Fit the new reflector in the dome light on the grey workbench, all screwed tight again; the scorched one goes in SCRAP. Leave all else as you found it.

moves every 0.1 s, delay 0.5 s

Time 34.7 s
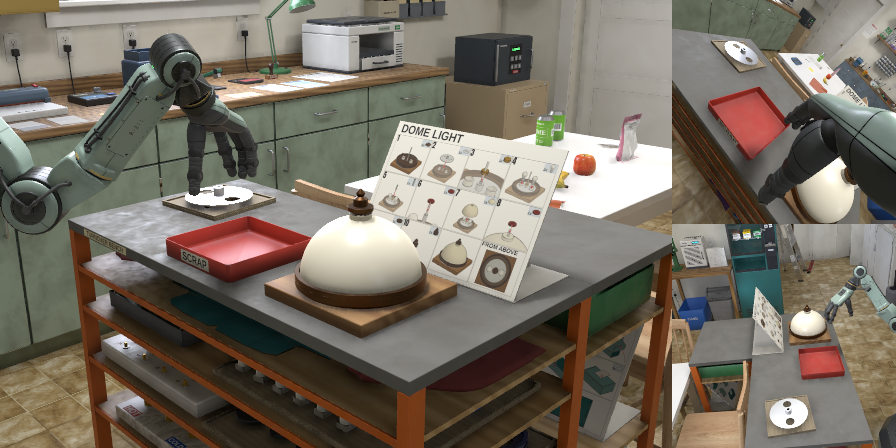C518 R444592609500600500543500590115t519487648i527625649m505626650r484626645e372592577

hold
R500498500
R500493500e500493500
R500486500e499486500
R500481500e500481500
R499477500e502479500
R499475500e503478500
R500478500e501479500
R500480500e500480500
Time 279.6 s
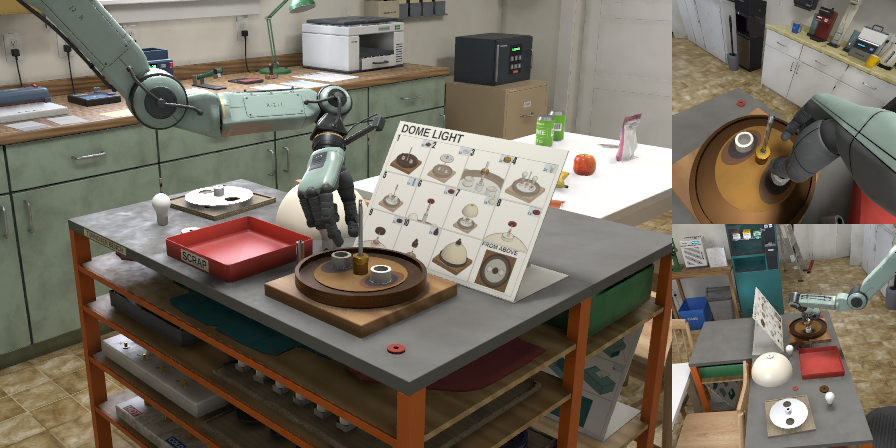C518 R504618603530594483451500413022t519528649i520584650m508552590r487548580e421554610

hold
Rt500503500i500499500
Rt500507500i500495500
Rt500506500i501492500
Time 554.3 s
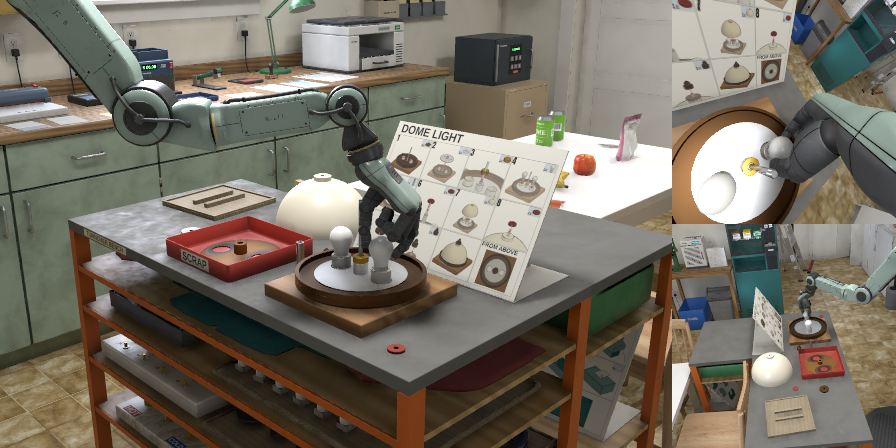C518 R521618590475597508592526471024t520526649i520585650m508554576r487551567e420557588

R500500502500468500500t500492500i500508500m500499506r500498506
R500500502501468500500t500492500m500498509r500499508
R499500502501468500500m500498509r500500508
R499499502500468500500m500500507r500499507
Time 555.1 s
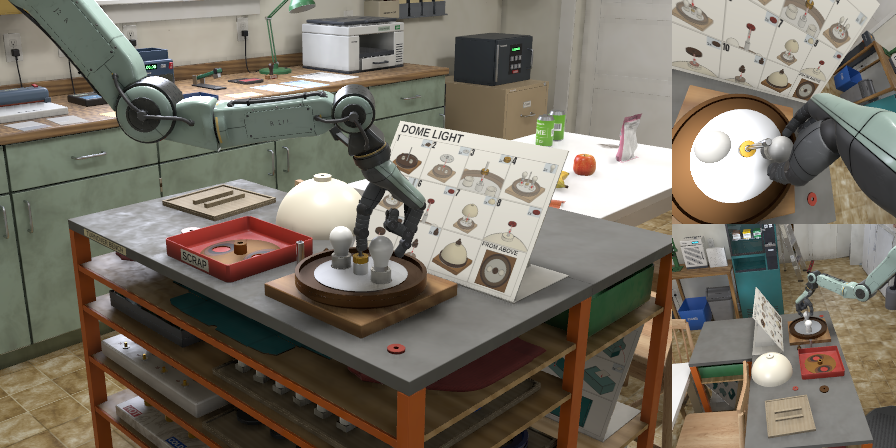C518 R520619590477597488586526544037t520518649i519595650m508552585r487550576e423555584

R499499501500469500500t500502500i500499500
R498500501501469500500t500504500i500496500
R498500500500468500500t500501500i500498500
R498499500500468500500t500504500i500496500
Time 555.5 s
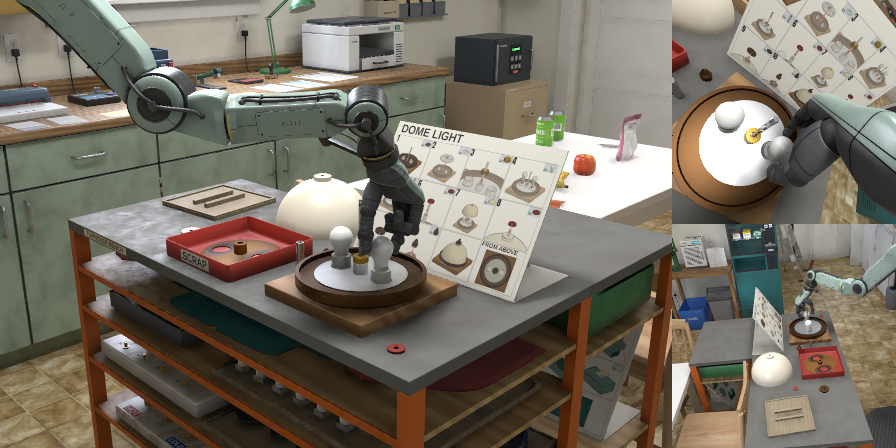C518 R520619590484597479559526576037t520517649i519595650m508552589r487548579e430549582

R498499501500471501500t500506500i500494500
R499499500500483501500t499510500i500491500
R500499500500494500500t499510500i500494500
R499500500t500503500i501494500
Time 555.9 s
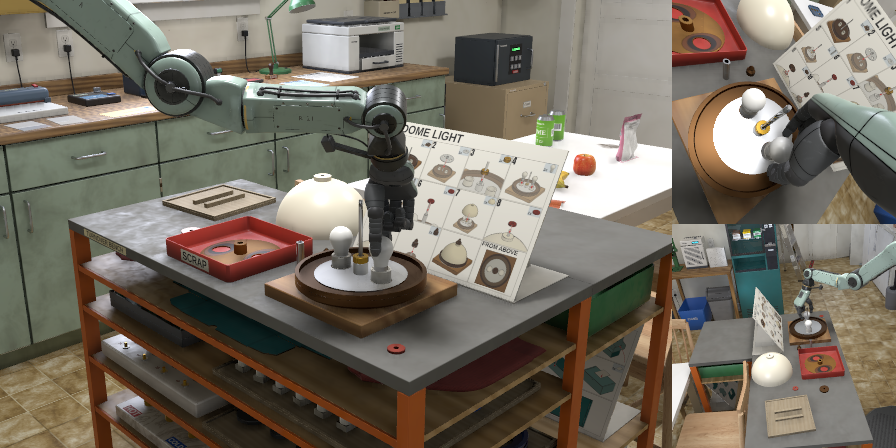C518 R520619590498596474510526596034t520519649i520592650m508552589r487548579e438541582

R499500500500503500500i500496499
R500500500500514500500t501504499i501491498m500500498r500500498
R502501500500526500500t501510498i501487497m500500496r500500496
R502500500500531500500t502512497i502487497
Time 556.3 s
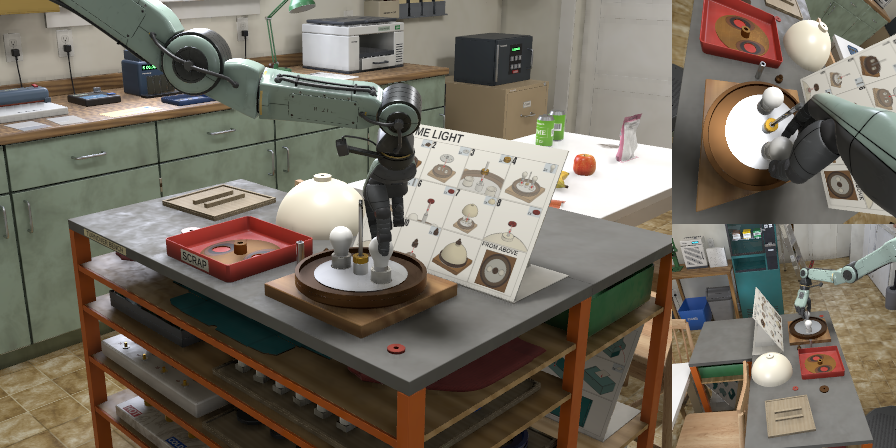C518 R520618590503597474488526596023t519527649i519586650m508552589r487548579e443535582

R502500499500532500500t502513497i502487497m500500496r500500496
R502500499500532500500m500500496r500500497
R502500499500531499500m500500496r500500497
R501500498500531499500m500500496r500501497
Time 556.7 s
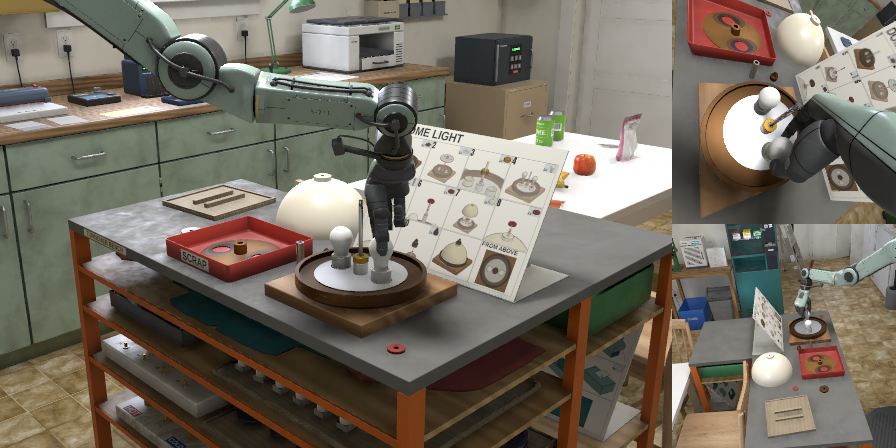C518 R520619591496596474514526595022t519527649i520583650m508552586r487549577e440540582

R501500498500532500500
R501500498500532500500t501512498m500500496r500501497
R501500498499531500500
R501500498499531500500m500501497r500501497
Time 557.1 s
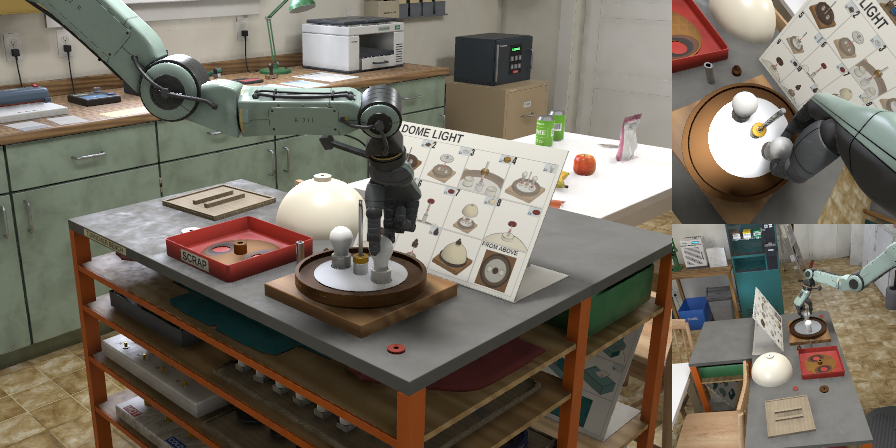C518 R520619590484597479558526577021t520527648i520583650m508552582r487549573e432548582

R500500498499531500500
R500500498499531500500
R500500498500532499500m500501499r499501499
R499500498500532499500
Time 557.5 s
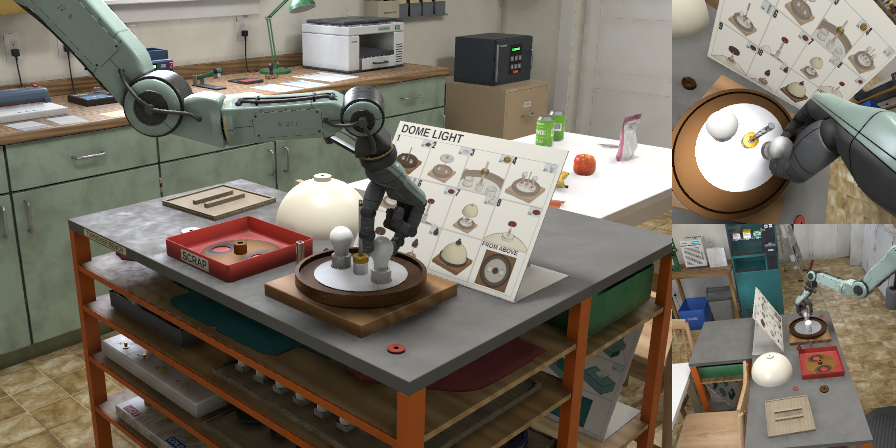C518 R521619590476596489588526540021t520528648i520584650m509552577r487550570e425553584

R499500498499529500500t500509498i501490498
R500500499499518501500t500503500i500496500r501500500
R500500499500507500500t500499500i500501500m500499501r501499501
R499500499500502500500
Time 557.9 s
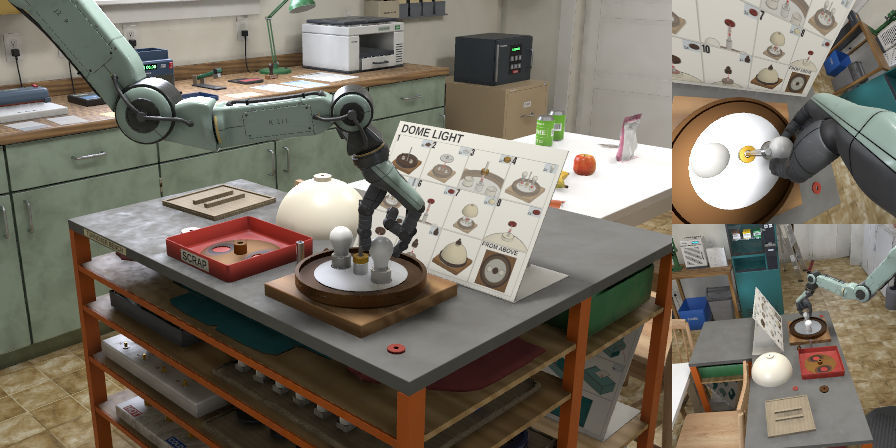C518 R521619590474597501597526500022t520528648i520584650m508553576r487551568e420557586

Rt500499500
Ri500501500
Rt500497500i500503500
Rt500494500i500507500m500500504r500499503
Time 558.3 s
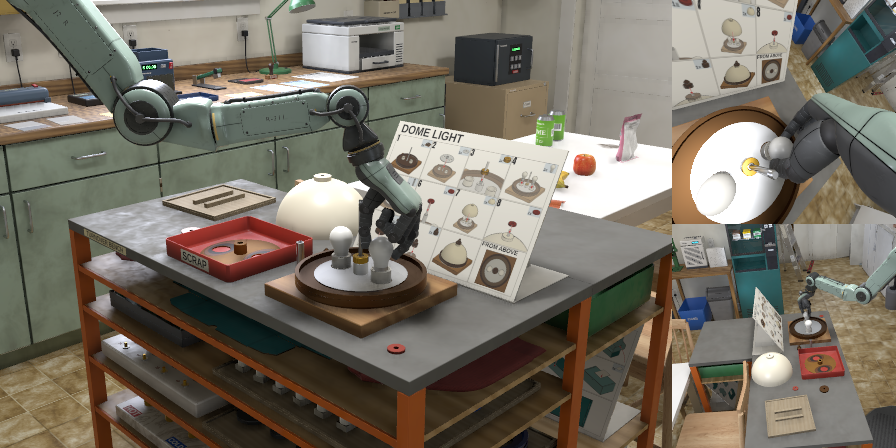C518 R521619590475597508592526472024t520526649i520585650m508553576r487551568e420557588

Rt500494500i500507500m500500507r500499506
Rm500500507r500498507
Rm499500507r500499507
R500500501500498500500m499500506r500499505
R501500502500486500500r500500504
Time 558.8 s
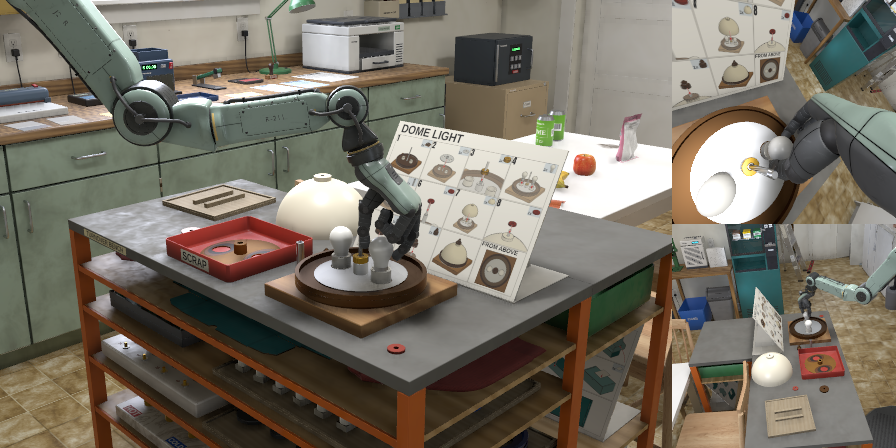C518 R521619589475596508592526471028t520524649i520589650m508553577r487550569e420557588

R501499502500474500500t500498500i500501500m500500503
R500499502500469500500
R500500502500468500500
R500500502501468500500t500499500
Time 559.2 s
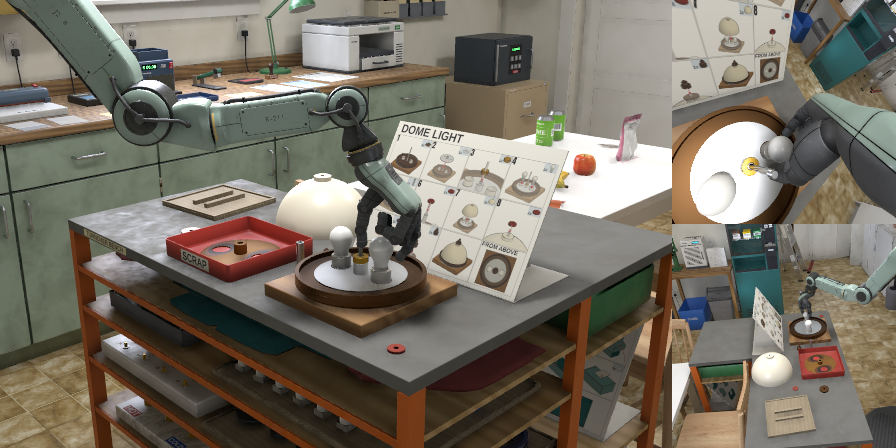C518 R521619590475596507593526473035t520519649i520593650m508553586r487548578e420557588

R499499502501468500500
R499499502500469500500
R499500501500469500500
R499500501501468500500
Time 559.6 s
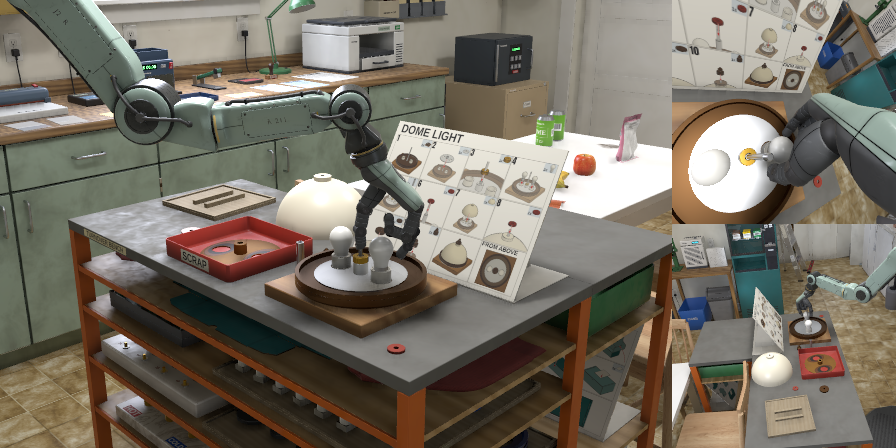C518 R521619590474596495595527516037t520518649i520594650m508553589r487548580e422556586

R498500501501468500500
R498499501500469500500
R498499501500469500500t500501500i500499500
R498500501501468501500t500504500i500496500r500500499
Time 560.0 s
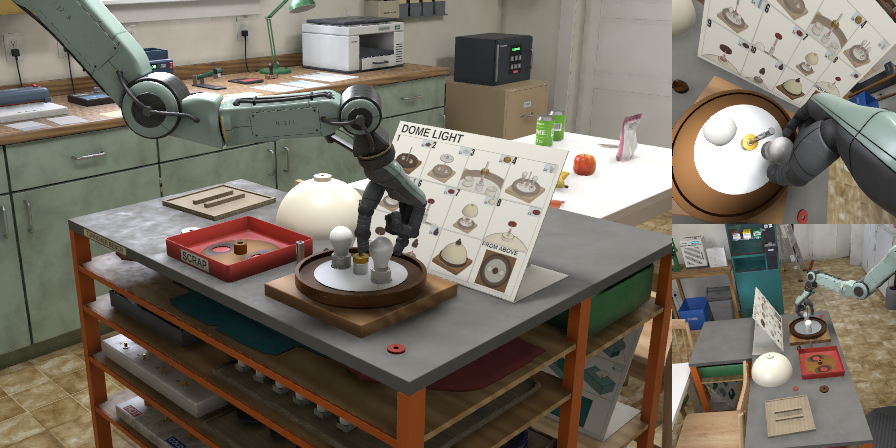C518 R520619590480596482572526564037t520518649i520594650m508553589r487548580e427552583

R498500500500468501500t500502500i500499500r499500500
R499499500500468500500t500504500i500496500
R498500500500471500500t500506500i500494500r500500501
R498499500500483500500t500510500i500491500
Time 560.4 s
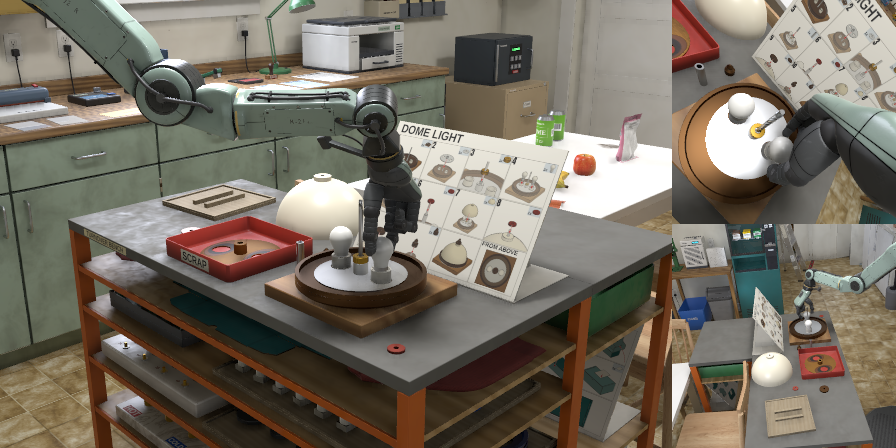C518 R520619590490596476539526588037t520518649i520594650m508553589r487548580e434546582

R499499501t500503500i500497500
R500499501500499501500t500504499i500495499m500500499r500500499
R500500500500502501500t501508498i501491498m500500496r500500496
R501500500500514500500t501512498i501488498
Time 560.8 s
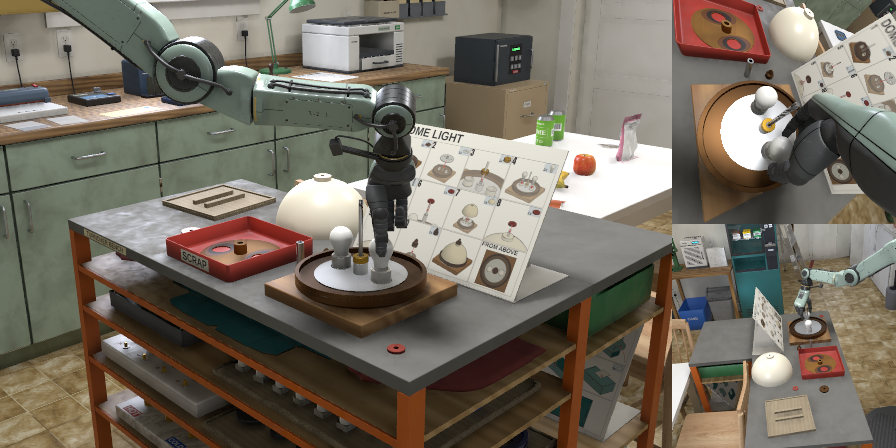C518 R520619590502596474493526596030t520522649i520590650m508553589r486548580e442536582

R502501500500526500500i501489498m500500496r500500496
R502500500500531500500t501512498i501489498m500500496r500500497
R502500499500532499500i501489498m500500496r500500497
R502501499500532499500m500500496r500500497
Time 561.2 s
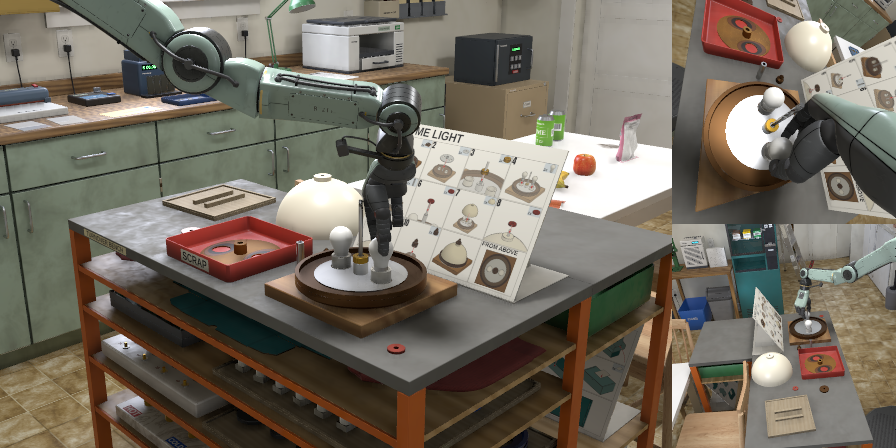C518 R520619590501596474493526596022t520527648i520584650m508553587r487548578e444535582

R502501499500532500500m500500496r500501497
R502501498500532500500
R501501498500531499500m500500497r500501497
R501501498499531499500m500501497r500501497
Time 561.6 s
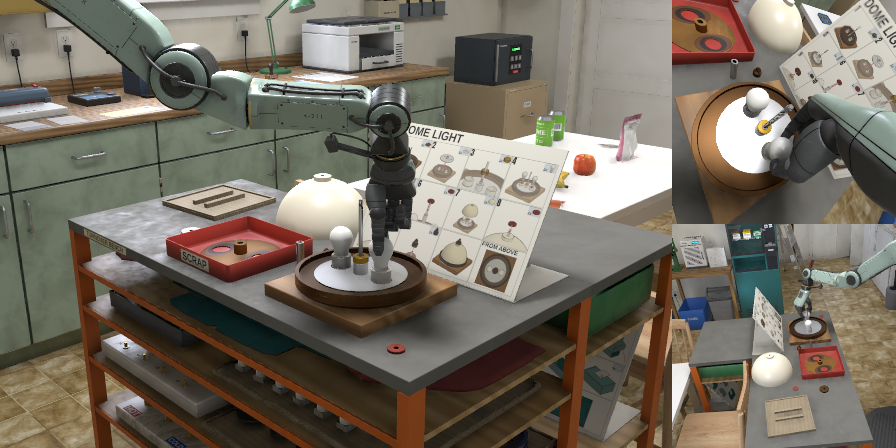C518 R520619591490597476537526589022t519528648i520584650m508553582r487548574e436544582

R501501498499532500500
R501501498500532500500
R500501498500531500500r500502499
R500501498499531500500
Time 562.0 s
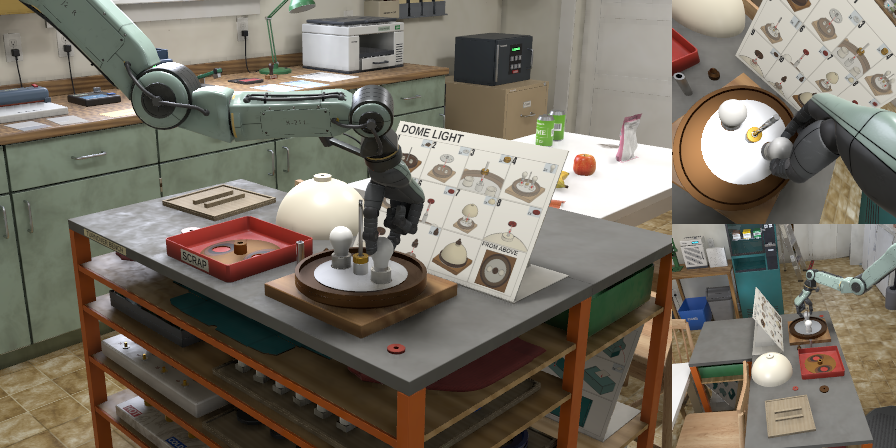C518 R521619590480597484575526561022t519528648i520584650m508553578r487550570e428551583

R500501498499531500500
R499501498499531500500
R499501498499529500500t501509498i501491498
R499501499500519500500t500503500i500497500
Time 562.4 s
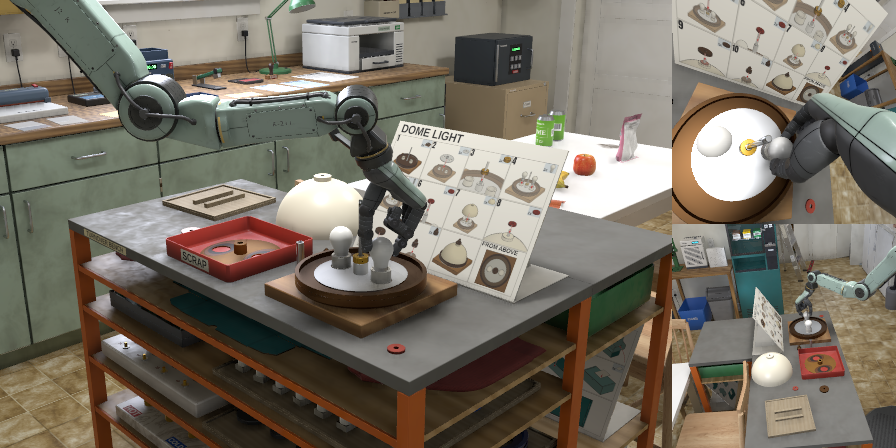C518 R521619590474597496595526518022t519528648i520584650m508554576r487551568e422555585

R499501499500508500500t500499500i500501500
hold
R500501500499498500500t500499500i500501500
R500500501500486500500t500499500
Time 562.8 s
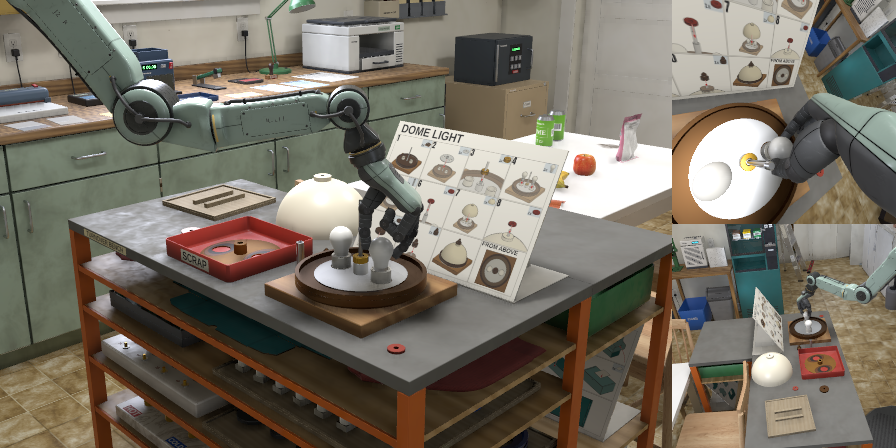C518 R521619590475597506594526478022t520528648i520584650m508554576r487552568e420557588

R500499502500473500500t500499500i500501500
R501499502500468500500t500495500i500505500m500500501r500499501
R500500502500468500500t500492500i500509499m500499506r500498505
R500500502501469500500t500492500i500508500m500498509r500497508
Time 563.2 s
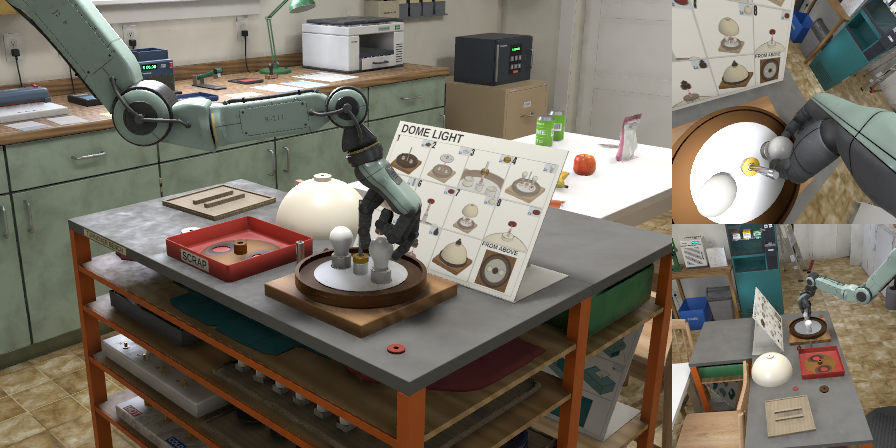C518 R521619590475597506593526475025t519526649i520586650m508554576r487552568e419557588

R500499502501468500500m500498509r500497508
R500499502500468500500i500501500m500500507r500499506
R498500502500469500500r500500504
R498499501501469500500m500501503
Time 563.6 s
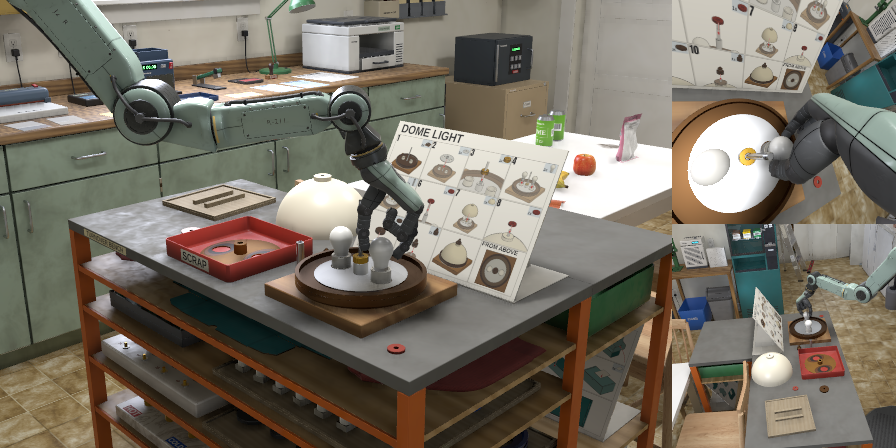C518 R520619590474596494594526521033t519521649i520593650m508553580r487550571e421556586

R499500501501468500500r500500502
R499500501500468501500
R498499501500469501500t500502500i500499500
R498499501501469500500t500503500i500498500
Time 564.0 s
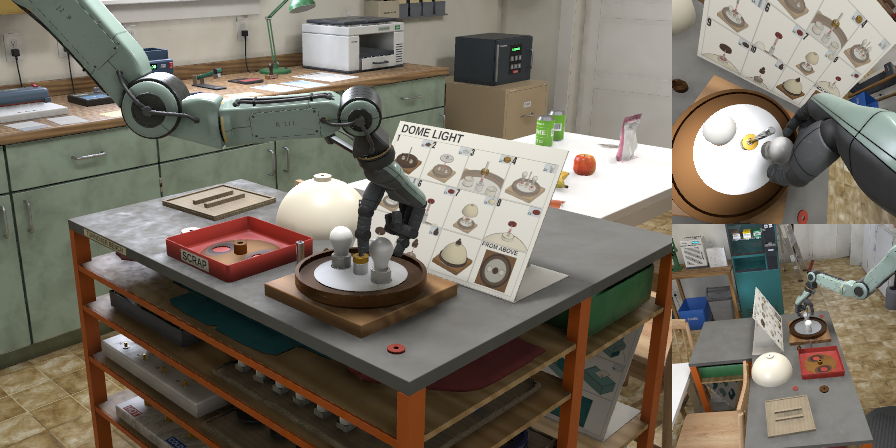C518 R520619590480596483576526559037t519517648i520595650m508552588r487549578e426552583

R498500500501468500500t500507500i500494500m500500498r500500498
R498500500500468500500t500502500i500498500m500500501r500499500
R498499500500471500500t500504500i500496500m500500501r500500501
R499499500500482501500t500505500i500494500m500500501r500500501
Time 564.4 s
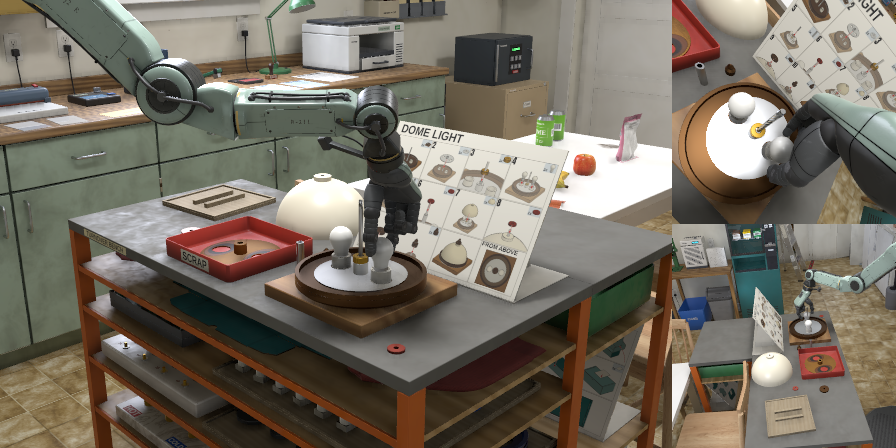C518 R520619591491596475533526591037t519518648i520595650m508553589r487549580e434546582

Rt500509500i500491500
Rt500501500i500499500
R499500500500503500500t500505499i500495499m500500498r500500498
R500500500500514500500t501509498i501491498m500500496r500500496
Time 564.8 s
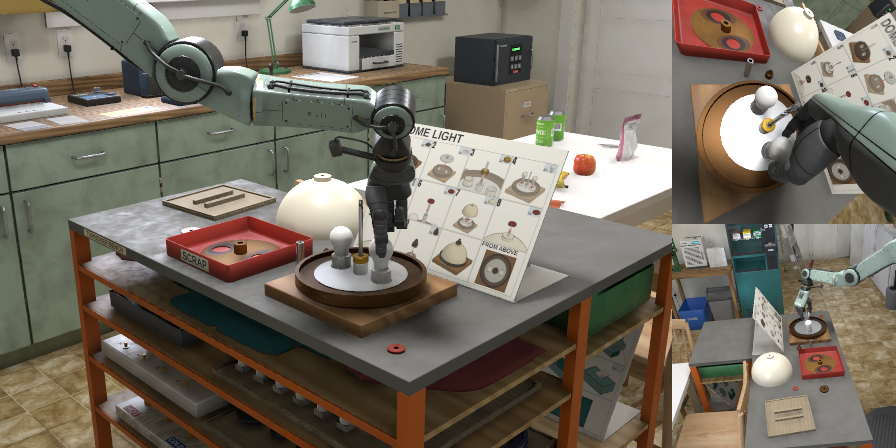C518 R520619590502597474493526596031t519522649i520591650m508552590r487548580e442536582

R502500500500526500500t501513498i501488498
R502500500500531500500m500500496r500500496
R502500500500532499500i501489498m500500496r500500497
R502500499500531499500t502512498m500500496r500500497
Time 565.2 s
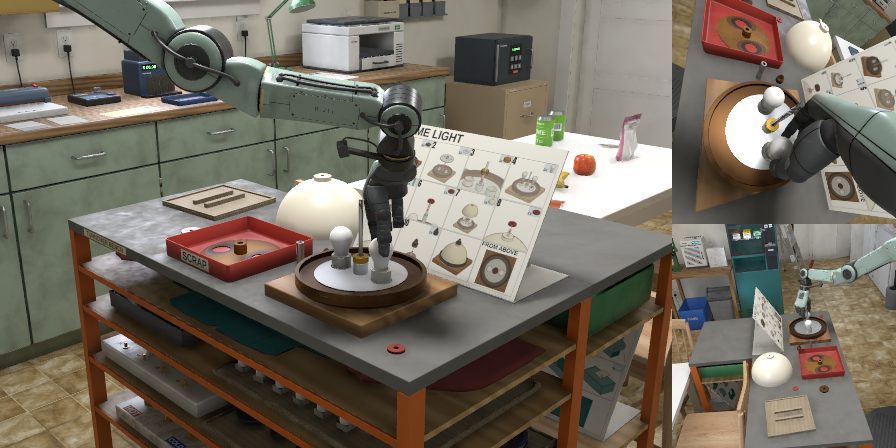C518 R520619590502597474490526596024t519526649i520586650m508553589r487548580e444535582

R502501499500531500500m500500496r500501497
R502501499499532500500m500500496r500501497
R501501499499532500500
R501501499500531499500m500500497r500501497
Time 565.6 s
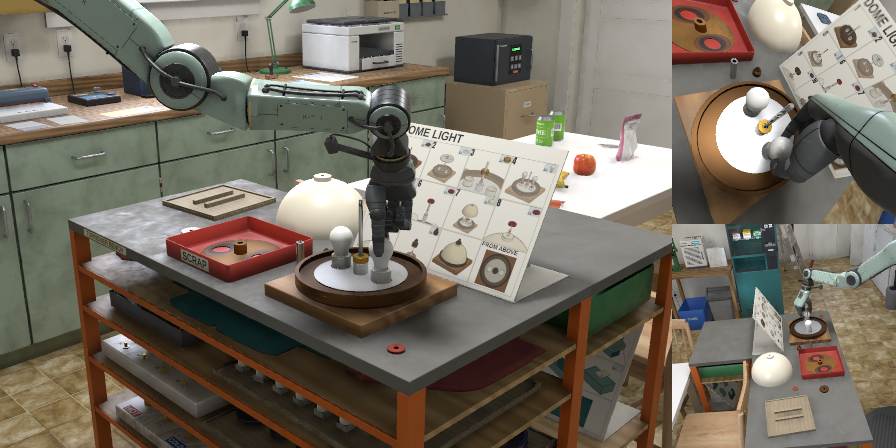C518 R520619590491597476532526591021t519528648i520584650m508553584r487549575e436544582

R501501498500531499500
R501500498500531500500m500501498r500501497
R500501498500531500500
R500501498499531500500
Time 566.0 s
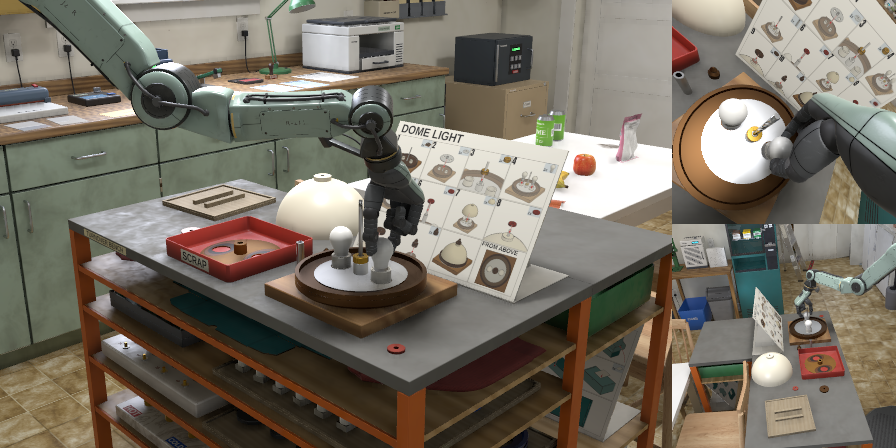C518 R520619590480596482571527565021t519528648i520584650m508553579r487549571e428551583

R500501498499531500500
R500501498499532500500
R499501498500530500500t500509498i501491498m500500499r500501500
R500501499500518500500t500503500i500497500m500500499
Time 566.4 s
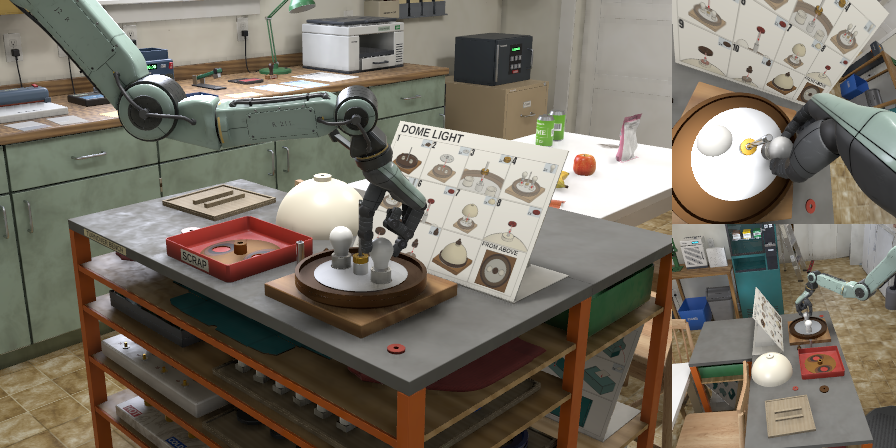C518 R521619590475597494594526524022t520528648i520584650m508553577r487551568e422556585

R500501500499507500500t500499500i500501500m500500501r500499500
Rm500500501r500499500
Rt501500500i500501500
R500500500t500499500i500501500
